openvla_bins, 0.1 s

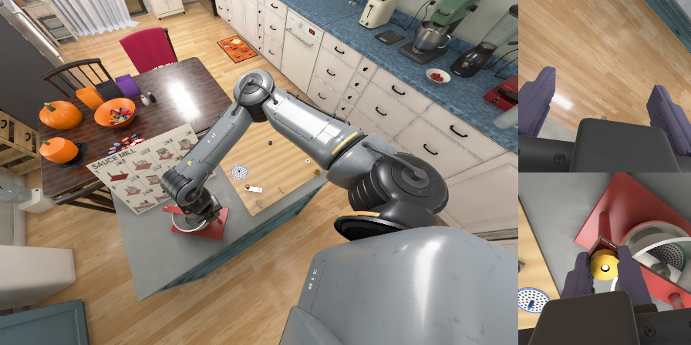R -181 167 676, 0 45 89, -82 51 -26, 27. L -369 443 230, 0 45 89, 45 -80 40, 94. Base. Head -63 63. Camera 1737, 0 -45 -89

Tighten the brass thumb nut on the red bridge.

128 128 128 128 146 163 0 128 128 128 128 128 128 255 128 128 128 128 128
